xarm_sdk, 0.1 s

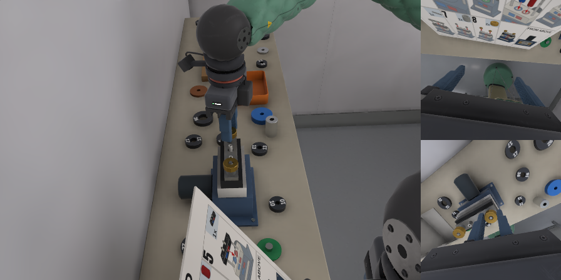R 757 -138 157, -1 0 -100, -15 -99 0, 27. L 553 264 233, 0 0 -100, 0 -100 0, 110. Camera 666 401 633, 18 -72 -67, -98 -17 -8
right.set_servo_cartesian([756.9, -138.2, 157.2, 179.8, 0.3, -8.9])
right.set_gripper_position(206)
left.set_servo_cartesian([552.8, 263.7, 233.1, -179.9, 0.1, 0.1])
left.set_gripper_position(850)

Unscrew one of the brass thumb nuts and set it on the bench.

right.set_servo_cartesian([757.2, -137.1, 157.7, 180.0, 0.2, 18.6])
right.set_gripper_position(0)
left.set_servo_cartesian([553.1, 263.6, 233.0, -179.9, 0.1, 0.0])
